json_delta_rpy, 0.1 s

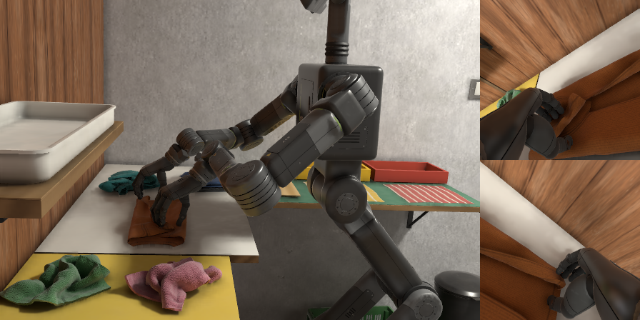R 525 -190 823, 12 0 -99, 99 1 12, 39, tips 15 19 124, 21 74 125, 4 73 125, -13 73 122, -27 75 110. L 449 69 830, 12 4 -99, -95 -27 -13, 40, tips 15 -19 124, 21 -74 125, 4 -73 125, -12 -72 122, -28 -75 110. Base. Camera 395 1388 1283, -10 -97 -20, -99 9 5

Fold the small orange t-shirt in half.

{"right": {"position": {"x": -4.7, "y": 0.2, "z": 0.4}, "rotation": {"roll": -0.4, "pitch": 2.1, "yaw": -0.1}}, "left": {"position": {"x": -6.2, "y": -0.5, "z": 0.0}, "rotation": {"roll": -0.5, "pitch": 1.9, "yaw": -0.5}, "grip": 0.40}}
